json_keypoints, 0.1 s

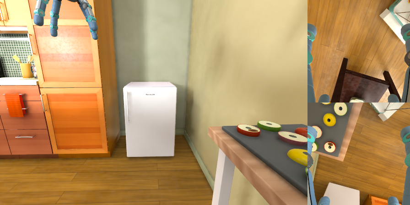R 417 -34 335, 0 0 -100, 0 100 0, 126, tips 0 -73 123, 72 0 123, 0 72 123, -72 0 123. L 426 374 277, 0 0 -100, 0 -100 0, 126, tips 0 73 123, 73 0 123, 0 -73 123, -73 0 123. Base. Head 23 14. Camera 163 37 180, 89 38 -24, 39 -92 0
{"right": {"points": [416.9, -34.1, 454.5, 416.7, -107.1, 334.5, 416.6, 39.0, 334.6], "thumb": [0.0, -72.6, 123.2], "index": [72.4, 0.0, 123.3], "middle": [0.0, 72.4, 123.3], "ring": [-72.4, 0.0, 123.3]}, "left": {"points": [426.2, 374.0, 396.8, 425.9, 300.9, 276.8, 426.0, 447.0, 276.8], "thumb": [0.0, 72.7, 123.1], "index": [72.8, 0.0, 123.1], "middle": [0.0, -72.8, 123.1], "ring": [-72.8, 0.0, 123.1]}, "base": [0.0, 0.0, 0.000], "head": [0.402, 0.247]}

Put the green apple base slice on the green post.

{"right": {"points": [416.5, -34.0, 454.4, 416.4, -107.0, 334.4, 416.2, 39.1, 334.4]}, "left": {"points": [426.5, 373.0, 396.8, 426.4, 300.0, 276.8, 426.3, 446.1, 276.8]}, "base": [-0.4, 3.5, -0.083]}
